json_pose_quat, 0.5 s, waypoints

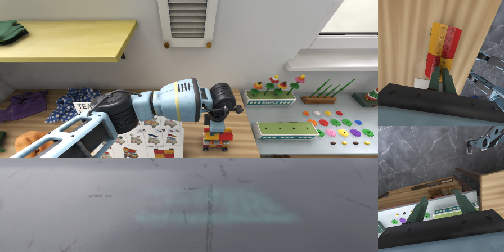R 201 -596 243, 0 0 -100, 1 100 0, 66. L 399 -103 138, 1 -1 -100, -100 1 -1, 9. Base. Head 0 57. Camera 113 0 625, 55 0 -84, 0 -100 0
{"right": {"position": [0.201, -0.596, 0.243], "rotation": [0.001, -0.003, -1.000, 0.002], "gripper": 0.066}, "left": {"position": [0.399, -0.103, 0.138], "rotation": [0.000, 0.704, -0.710, 0.004], "gripper": 0.009}, "base": [0.000, 0.000, 0.000], "head": [0.001, 0.994]}

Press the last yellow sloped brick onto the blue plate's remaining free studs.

{"right": {"position": [0.202, -0.597, 0.242], "rotation": [0.000, -0.002, -1.000, -0.002]}, "left": {"rotation": [-0.003, 0.708, -0.706, 0.003], "gripper": 0.019}, "base": [0.000, 0.001, 0.000], "head": [0.002, 0.992]}
